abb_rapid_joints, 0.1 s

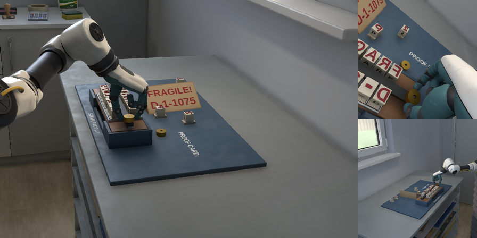R joints -19 38 125 4 -80 62, 345 -403 86, 0 0 -100, 77 -64 0, 15, tips 18 25 124, 15 65 125, 7 45 69, -10 42 61, -22 40 56. Torso joints 412. Base. Camera -491 -1035 548, 79 46 -41, 53 -85 5
MoveAbsJ [-19.5,38.3,124.9,3.6,-79.8,61.6], vmax, fine, tool0;
g_MoveTo 15.2;
Set_thumb [17.6,25.2,124.5];
Set_index [15.1,65.2,125.4];
Set_middle [6.7,45.4,69.4];
Set_ring [-9.8,42.2,61.4];
Set_little [-21.9,40.2,55.8];
Set_torso [411.6];
Set_base [0.0,0.0,0.0];

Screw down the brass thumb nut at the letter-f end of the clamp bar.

g_MoveTo 17.3;
Set_thumb [8.6,24.2,124.4];
Set_index [24.1,66.2,125.4];
Set_middle [6.6,45.3,68.5];
Set_ring [-9.8,42.2,61.5];
Set_little [-21.4,40.2,55.0];
